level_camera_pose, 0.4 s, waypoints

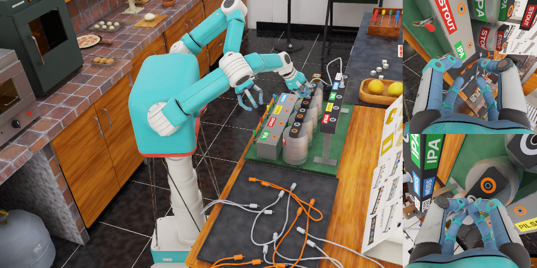R 350 946 1511, 55 82 12, -73 40 56, 5, tips 0 -13 121, 4 0 116, 0 5 116, -15 0 121. L 123 931 1432, 43 71 -56, 90 -41 17, 36, tips 0 25 123, 25 0 123, 0 -24 123, -25 0 123. Base. Camera 1138, -7 59 80, 99 11 0
R587736628555582512427540556005t500500500i500500500m500500500r500500500 L531733608543571444590459517036t500500500i500500500m500500500r500500500 B500500500

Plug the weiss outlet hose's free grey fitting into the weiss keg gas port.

R587742628554584511427539556000t500529474i471500470m500470469r541500458 Li500500501m500501500
